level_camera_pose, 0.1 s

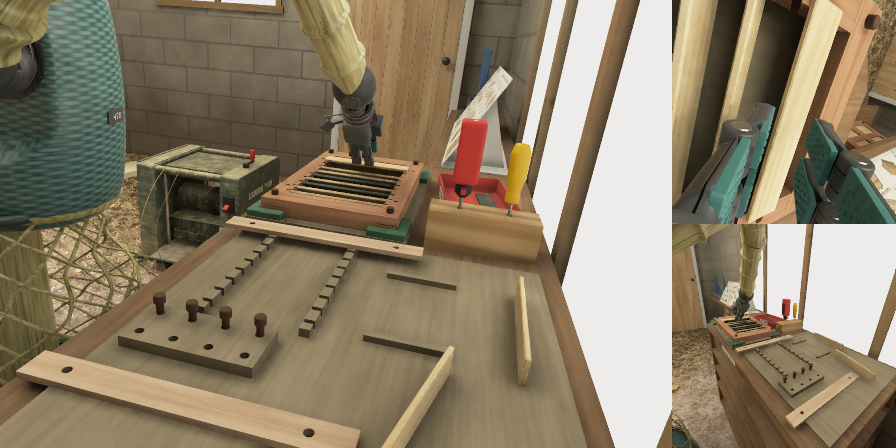R 85 254 1116, 19 71 68, 19 -71 68, 26. Base. Camera 344, 3 36 93, 100 -7 0
R521564529519571568519429568026 B500500500

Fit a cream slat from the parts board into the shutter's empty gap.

R522565530
